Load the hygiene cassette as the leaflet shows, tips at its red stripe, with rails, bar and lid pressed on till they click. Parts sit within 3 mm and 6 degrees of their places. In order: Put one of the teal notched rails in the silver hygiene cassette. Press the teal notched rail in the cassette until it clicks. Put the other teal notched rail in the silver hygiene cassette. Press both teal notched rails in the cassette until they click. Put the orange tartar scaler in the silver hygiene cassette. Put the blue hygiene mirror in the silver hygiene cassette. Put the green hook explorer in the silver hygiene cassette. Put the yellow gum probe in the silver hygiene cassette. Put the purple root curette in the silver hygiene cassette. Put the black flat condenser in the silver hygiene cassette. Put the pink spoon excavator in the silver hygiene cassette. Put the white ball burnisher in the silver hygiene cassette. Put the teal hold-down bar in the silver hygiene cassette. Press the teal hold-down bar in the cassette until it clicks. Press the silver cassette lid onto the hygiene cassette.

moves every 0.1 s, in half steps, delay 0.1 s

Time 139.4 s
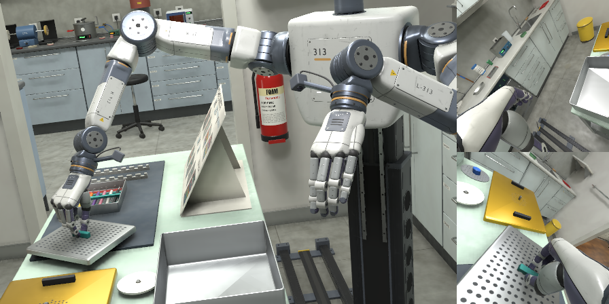C518 R393651585500600499451499413000t515535624i516557625m506544567r490541559l479538554e437544654 L533602483500600500551500586096t515512623i521394624m504394625r487393622l472396602e618594512

R495448544500518500500
R492478576502530499500
R489498591502536499500
R485500593500536500500
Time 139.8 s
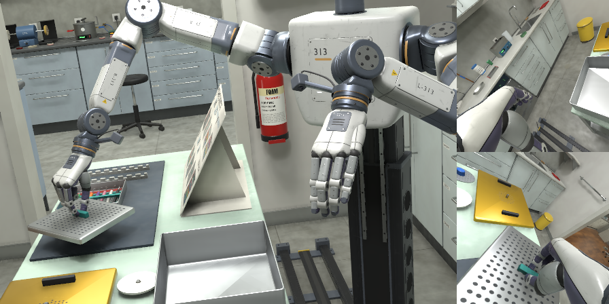C518 R392641597500600500438500422000t515535624i516557625m506544567r490541559l479538554e442533657 L533602483500600500551500586096t515512623i521394624m504394625r487393622l472396602e618595512

R485500593500536500500
R488500594502538499500e514480524
R488500594502538499500e514484524
R488500594502536499500
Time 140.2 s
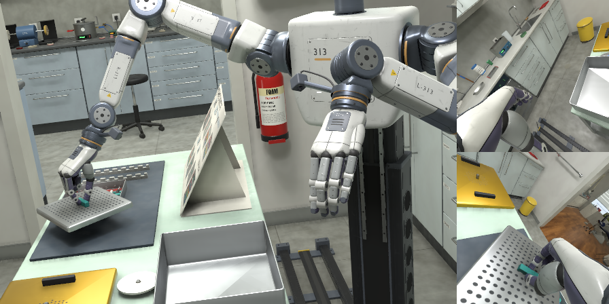C518 R390641616500600499419500442000t515535624i516557625m506544567r490541559l479538554e445528662 L533602483500600500551500586096t515512623i521394624m504394625r487393622l472396602e618595512

R488500594500536500500
R487500592500536500500
R488500594503536501500
R487500592503536501500
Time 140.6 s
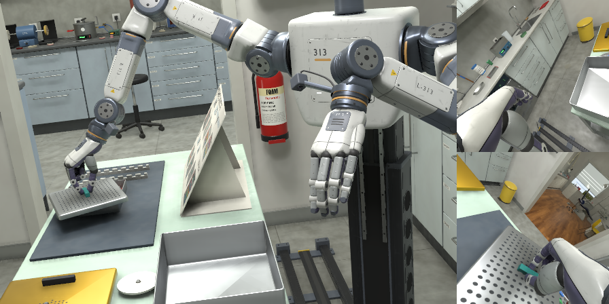C518 R387642636500600499406500465000t515535624i516557625m506544567r490541559l479538554e447525668 L533602483500600500551500586096t515512623i521394624m504394625r487393622l472396602e618595512

R488500589502536499500e507496517
R490502581500534500500e505500522
R493508561500524500500e502506515
R496514541502516499500e496510505
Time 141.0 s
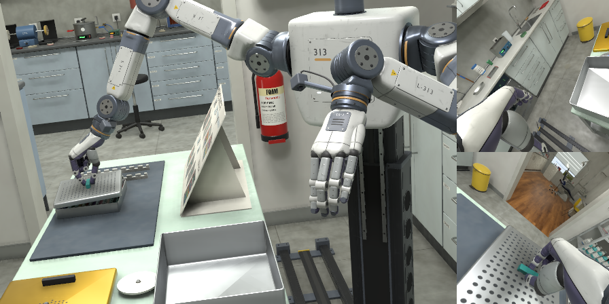C518 R384642654500600499401500490000t515535624i516557625m506544567r490541559l479538554e449524673 L533602483500600500551500586096t515512623i521394624m504394625r487393622l472396602e618595512

R497512520502508499500e496508500
hold
hold
hold
